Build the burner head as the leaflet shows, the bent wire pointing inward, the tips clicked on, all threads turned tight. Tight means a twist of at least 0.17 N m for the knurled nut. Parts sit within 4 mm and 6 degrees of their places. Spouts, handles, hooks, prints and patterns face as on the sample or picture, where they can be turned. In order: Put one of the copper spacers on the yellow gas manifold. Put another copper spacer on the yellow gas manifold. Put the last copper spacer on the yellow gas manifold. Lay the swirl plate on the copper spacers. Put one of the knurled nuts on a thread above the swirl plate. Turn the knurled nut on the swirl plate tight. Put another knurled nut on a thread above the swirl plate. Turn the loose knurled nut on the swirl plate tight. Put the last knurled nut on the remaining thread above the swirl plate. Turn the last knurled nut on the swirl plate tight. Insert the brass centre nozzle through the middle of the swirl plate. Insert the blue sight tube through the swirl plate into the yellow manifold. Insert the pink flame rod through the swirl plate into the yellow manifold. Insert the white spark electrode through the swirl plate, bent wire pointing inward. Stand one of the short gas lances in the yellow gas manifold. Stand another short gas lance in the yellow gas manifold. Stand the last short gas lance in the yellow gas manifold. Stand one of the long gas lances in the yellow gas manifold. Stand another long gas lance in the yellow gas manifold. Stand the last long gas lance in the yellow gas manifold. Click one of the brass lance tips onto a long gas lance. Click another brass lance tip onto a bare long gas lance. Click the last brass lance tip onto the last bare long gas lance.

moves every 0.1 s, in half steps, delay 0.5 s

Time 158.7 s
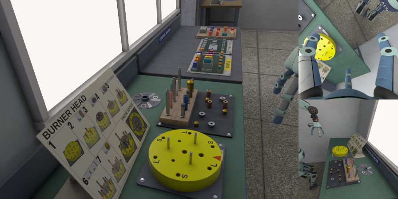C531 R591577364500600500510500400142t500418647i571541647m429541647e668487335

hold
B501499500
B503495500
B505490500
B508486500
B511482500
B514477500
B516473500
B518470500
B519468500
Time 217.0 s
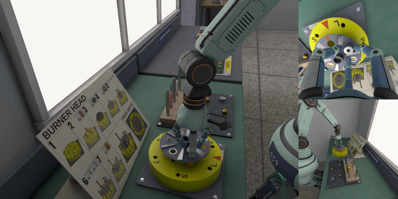C531 R532619376500600500419500442034t500475647i522513647m478513646e595496389

R500500500500380500500
R500500500500384500500
R500502500500384500500
R500506500501384499500
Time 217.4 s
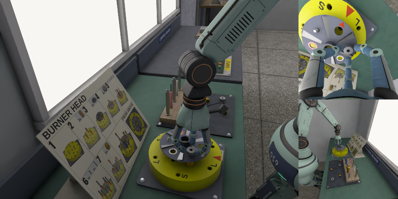C531 R532619377500600500493500400034t500475647i522513647m478513646e595496389

R500510500501382499500
R500510500500390500500
R500506500500432500500
hold
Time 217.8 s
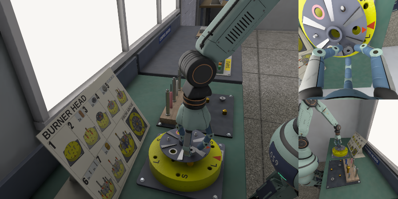C531 R532619376500600500573500432034t500475647i522513647m478513646e595496389

hold
hold
Rt500505500i495497500m504498500
hold
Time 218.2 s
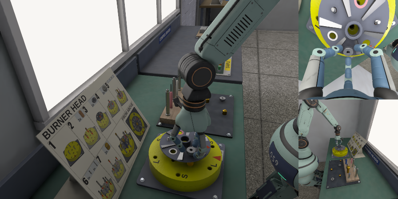C531 R532621377500600500600500499034t500475647i522513647m478513646e594496389

Rt500505500i495497500m504498500
Rt500505500i495497499m504497500
Rt500499500i495497500m504497500
Rt500503499i496498498m503498499
Rt500507497i491495496m508495496
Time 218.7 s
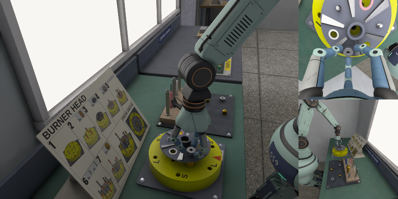C531 R532621376500600500600500500027t500479647i518511647m481511646e594496389

Rt500512495i487493493m512493493
R500502500500526500500t500512494i486492492m513492492
R500500500499572501500t500511495
R500500500499606501500m512492493
R500500500500616500500
R500500500500620500500
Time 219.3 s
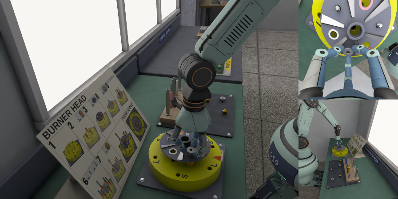C531 R532621377500600500600500500023t500480647i516509647m483510647e594496389

R500500500500620500500
R500500500500616500500
R499500501499616501500
R499500501499620501500
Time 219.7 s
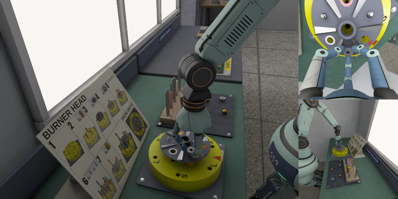C531 R533621377500600500584500446022t500481646i516509646m483510646e594496389

R499500501500618500500
R499500501500616500500
R499500501499618501500
R499500501499618501500
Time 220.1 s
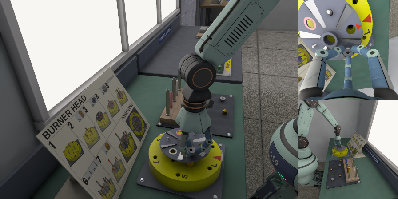C531 R533621376500600500511500401022t500481646i516509646m483510646e594496389

R500500503500618500500
R500500503500616500500
R501500501499616501500
R501500501499620501500
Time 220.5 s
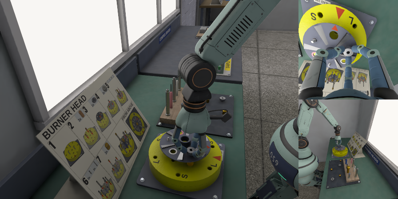C531 R532621376500600500430500429022t500482646i516509647m484510646e594496389

R500500503500616500500
R500500503500618500500
R501500501500618500500i485494492m510491494
R501500501499620501500
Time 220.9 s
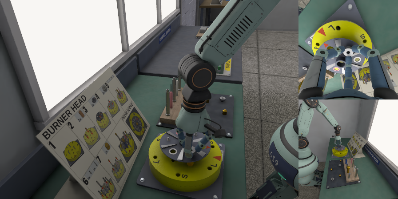C531 R532621376500600500402500521022t500482646i517509647m484511646e594496389

R501500501500618500500
R501500501500616500500
R501500501500618500500
R501498501500618500500
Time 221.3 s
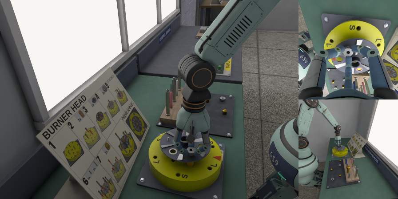C531 R532621376500600500444500583022t500481646i517508646m484510646e594497389

R501500501500618500500
R501500501500592500500i487493493m512492494
R503498500500546500500
hold
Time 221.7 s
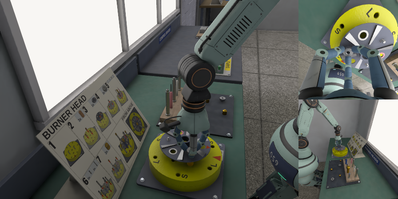C531 R532621376500600500529500596022t500481646i516509646m483510646e594497389

hold
R500500500t500508497i490495496m509494496
Rt500503499i497498499m503498499
Rt500499500i501500500m499500500
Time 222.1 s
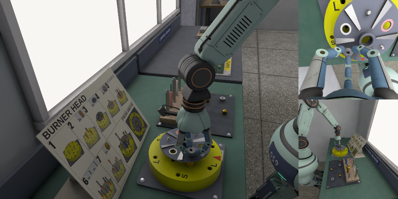C531 R532621377500600500586500552022t500481646i516509646m483509646e594497389

Rt500497500i503501500m497501500
Rt500496500i503502500m496502500
hold
Ri502502500m499501500
Rt500499500i502502500
R500498500500492500500t500499500m500501500
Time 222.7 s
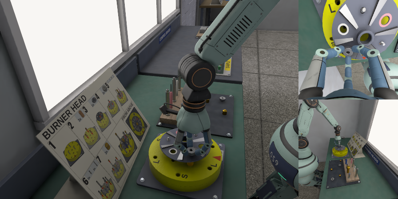C531 R532621377500600500587500550026t500479647i518509647m482510646e594497389

R500492500500450500500
R500486500500406500500
R500490500500386500500m499500500
R500496500500382500500
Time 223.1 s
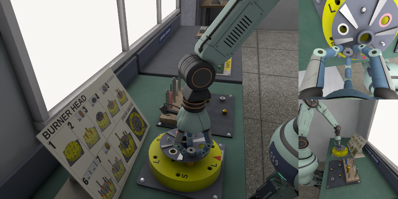C531 R532621377500600500587500550031t500476647i520511647m479512646e594497389

R500500500500384500500
R500500500500384500500
R500500500500382500500
R500500500500382500500
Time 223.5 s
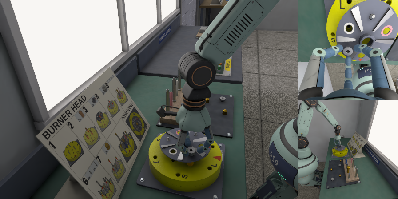C531 R532619377500600500554500584033t500475647i521512647m479513646e595496389

R500500500500382500500
R500500500503382500500
R500500500503384500500
R500500500500384500500
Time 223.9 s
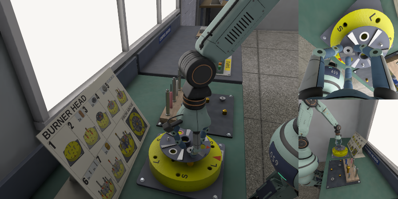C531 R532619377500600500469500595034t500475647i521512647m478512646e595496389

R500500500499382499500
R500500500501384499500
R500500500501382499500
R500500500500382500500
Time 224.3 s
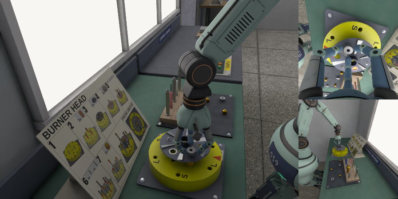C531 R532619377500600501407500537034t500475647i521512647m478512646e595496389

R500500500500380500500
R500500500500380500500
R500500500500384500500
R500500500500380500500
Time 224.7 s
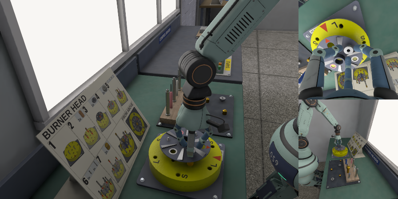C531 R532619377500600500412500452034t500475647i521512647m478512646e595496389

R500500500503384500500
R500500500501382501500
R500504500500382500500
R500506500501382499500
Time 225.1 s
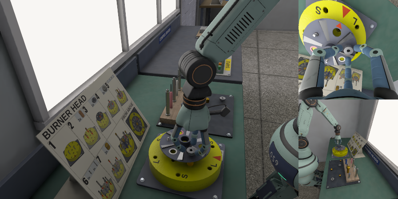C531 R532619376500600500483500401034t500475647i521512647m478512646e595496389

R500508500501384499500
R500510500500388500500
R500506500500432500500
R500502500500476500500
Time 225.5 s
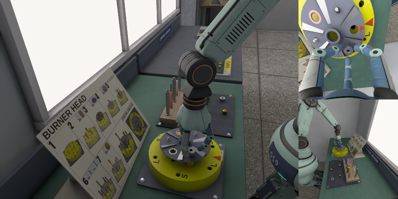C531 R532619376500600500566500425034t500475647i521512647m478512646e595496389

hold
hold
Rt500506500i496497500m504498500
hold
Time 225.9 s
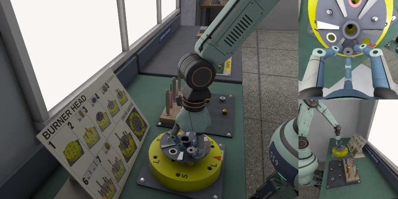C531 R532621377500600500600500496034t500475647i521512647m478512646e594497389

Ri496497500m504498500
Rt500501500i495498500m504498500
Ri495498500m504498500
Rt500504498i496498498m503498498
Rt500509497i492495496m508495496
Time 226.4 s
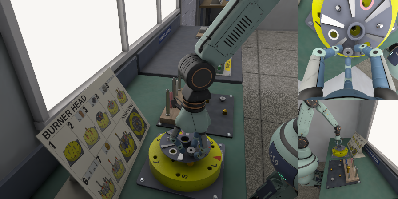C531 R532621377500600500600500500030t500478647i520511647m480512646e594497389

Rt500513494i487493492m513493493
R500500500500508500500i487492492
R500500500500548500500m513492493
R501500501500592500500t500511495
R501500501500614500500i487493493
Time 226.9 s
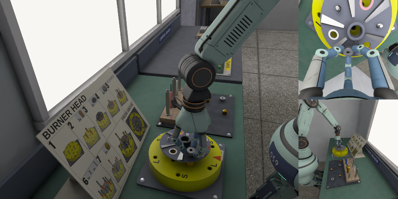C531 R532621377500600500600500500023t500480647i516509647m482510646e594497389

R500498500499620501500
R500498500499618501500
R500500500500618500500
R500500500500618500500
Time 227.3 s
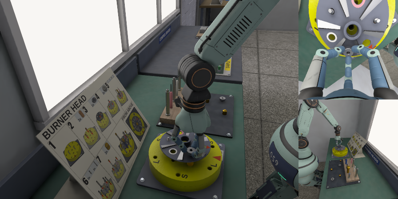C531 R532621377500600500594500466022t500482646i516509646m483510646e594497389

R500498500500618500500
R500498500500618500500
R500500500500618500500
R500500500499620501500
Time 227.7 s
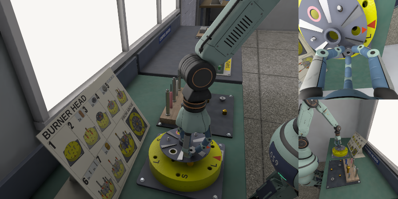C531 R532621377500600500532500405022t500482646i516509646m483510646e594497389

R499498501499620501500
R499498501499620501500
R499500501500618500500
R499500501500616500500
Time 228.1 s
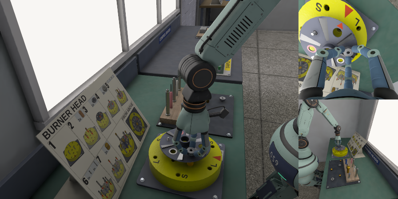C531 R533621376500600501448501415022t500482646i516509646m483510646e594497389

R499498501499616501500
R500498503499618501500
R500500503499618501500
R501500501500618500500i485494493m510491494
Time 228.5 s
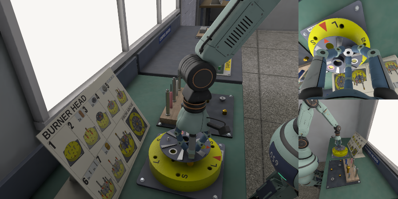C531 R532621376500600501401500488022t500482646i517509646m484510646e594497389

R501498501500620500500
R500500503500616500500
R501500501499618501500
R501498501499618501500
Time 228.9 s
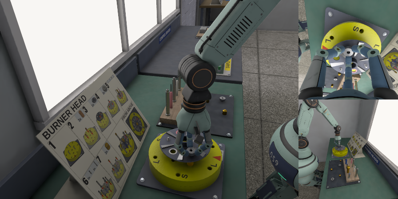C531 R532621376500600500427500568022t500481646i517508646m484510646e594497389

R501498501500620500500
R501500501500620500500
R501500501500610500500
R501498501500570500500
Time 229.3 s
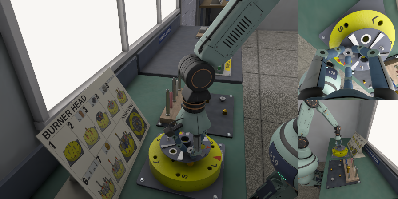C531 R532621376500600500517500598022t500481646i516509646m483509646e594497389

R501498501500524500500
hold
hold
Rt500508496i490495495m509494495
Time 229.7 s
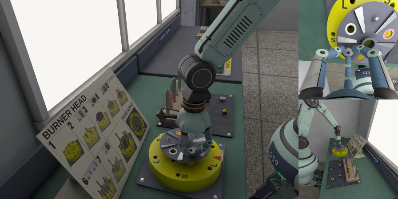C531 R532621377500600500581500559022t500481646i516509646m483509646e594497389

Rt500503499i497498499m503498499
Rt500499500i501501500m499501500
Rt500497500i503502500m497502500
R500500500t500496500i504503500m496502500
Ri503502500
Rm499501500
Rt500499500i502501500
R500498500500492500500m500501500
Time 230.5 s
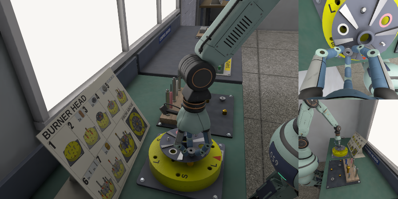C531 R532621377500600500587500550025t500479647i517509646m481510646e594497389

R500492500500450500500
R500486500500408500500
R500490500501386499500
R500498500501382499500
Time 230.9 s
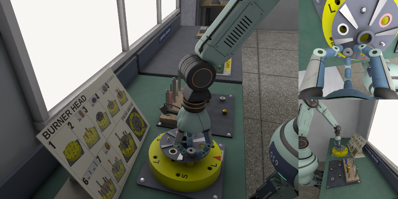C531 R532621377500600500586500550032t500476647i520512646m479511646e594497389

R500500500500380500500
R500500500500382500500
R500500500500384500500
R500500500500384500500
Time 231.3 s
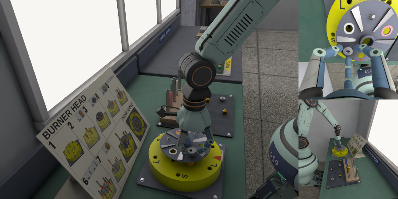C531 R532619377500600500555500584033t500476647i521512646m479512646e595496389

R500500500500382500500
R500500500501380499500
R500500500501382499500
R500500500500384500500
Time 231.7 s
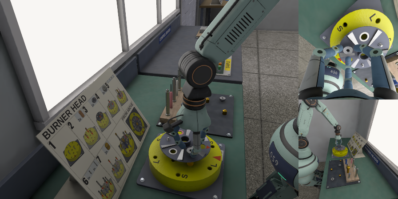C531 R532619377500600500469500595033t500476647i521512646m479512646e595496389

R500500500500382500500
R500500500500382500500
R500500500500382500500
R500500500501384499500
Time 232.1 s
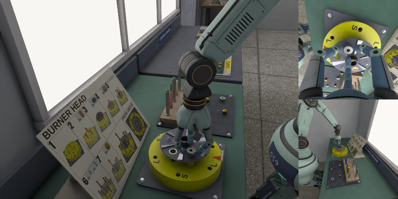C531 R532619377500600500407500537033t500476647i521512646m479512646e595496389

R500500500501382499500
R500500500500380500500
R500500500500382500500
R500500500501382501500
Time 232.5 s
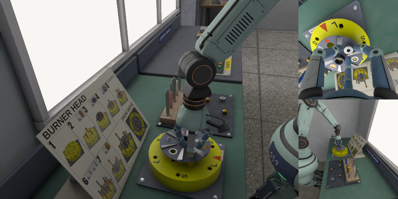C531 R532619377500600500413500451033t500476647i521512646m479512646e595496389

R500500500500382500500
R500500500500382500500
R500504500500380500500
R500506500501382501500
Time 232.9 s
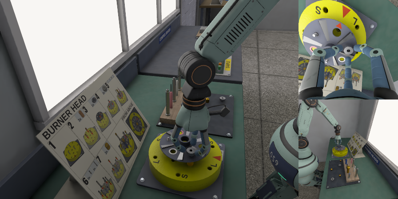C531 R532619377500600500483500402033t500476647i521512646m479512646e595496389

R500508500501382501500
R500510500501390499500
R500508500501430499500
R500502500
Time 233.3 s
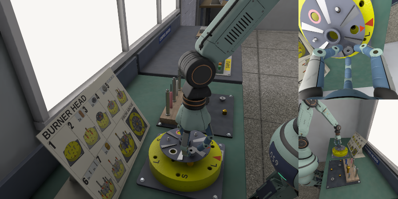C531 R532619377500600500565500424033t500476647i521512646m479512646e595496389

hold
hold
Rt500506500i496498500m504498500
hold
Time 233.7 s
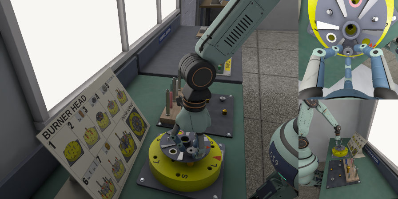C531 R532621377500600500600500496033t500476647i521512646m479512646e593497389

Rt500506500
Rt500501499i496498500m504498500
Rt500500499i496498500m499500500
Ri496498500
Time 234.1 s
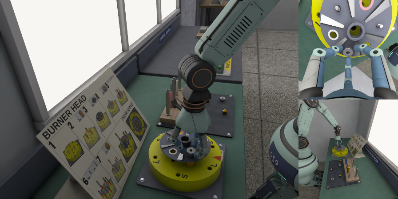C531 R532621377500600500600500500032t500476647i521512646m479512646e594497389

Rt500504499i497499499m504498499
Rt500509497i494496496m509495496
R500500500500508500500t500507498i495497497m507496497
R500500500500548500500t500507497i494496496m508495496
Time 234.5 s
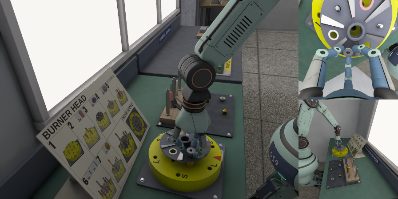C531 R532621377500600500600500500025t500479647i517510647m481511647e594497389

R500500500499592501500t500508497i492495496m508494496
R500500500499614501500t500509496i491495495m510493495
R500500500500618500500t500510496i489494495m511492495
R500500500500618500500t500511496i488493494m512491494
R500500500500618500500t500511495i487493493
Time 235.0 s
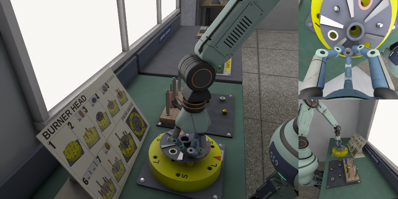C531 R532621377500600500599500485023t500481647i516509646m483510646e594497389

R500500500500620500500
R500500500499616501500m512491493
R500500500499618501500
R499500501500618500500
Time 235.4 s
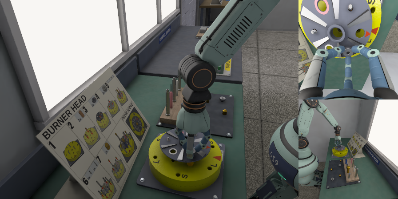C531 R532622377500600500553500415022t500482646i516509646m483510646e594497389

R499498501499618499500
R499498501499620501500
R499500501499616501500
R499500501500618500500
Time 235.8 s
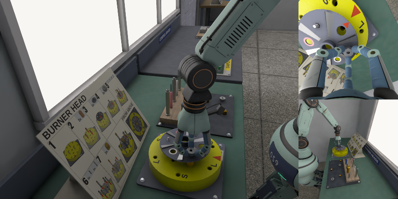C531 R533622376500600500457500409022t500482646i516509646m483511646e594497389

R499498501500620500500
R500498503500618500500
R500500503499616501500m511490494
R500500503499620501500
